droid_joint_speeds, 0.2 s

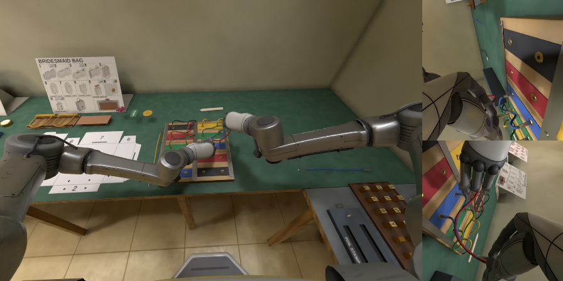R joints 66 59 -94 124 -7 -55 35, 639 -131 165, 76 -27 -59, 35 94 2, 0, tips 18 42 122, 19 58 125, 7 48 68, -11 47 60. L joints 58 45 -98 114 -31 -46 32, 593 4 90, 90 -1 -44, 1 100 0, 0, tips 19 -44 123, 20 -60 124, 7 -48 68, -11 -46 61. Torso joints 733. Base. Head -2 49. Camera 134 -4 629, 66 -3 -75, -4 -100 0

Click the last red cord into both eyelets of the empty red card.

[-0.47, 0.02, -0.13, -0.21, -1.00, 0.24, 0.08, 1.00, 0.000, 0.000, 0.000, 0.000, 0.000, 0.000, 0.000, 0.000, 0.000, 0.000, 0.000, 0.000, -0.16, 0.04, -0.06, 0.07, -0.07, -0.02, 0.04, 1.00, 0.000, 0.000, 0.000, 0.000, 0.000, 0.000, 0.000, 0.000, 0.000, 0.000, 0.000, 0.000, 0.000, 0.000, 0.000, 0.00, 0.00, 0.00]
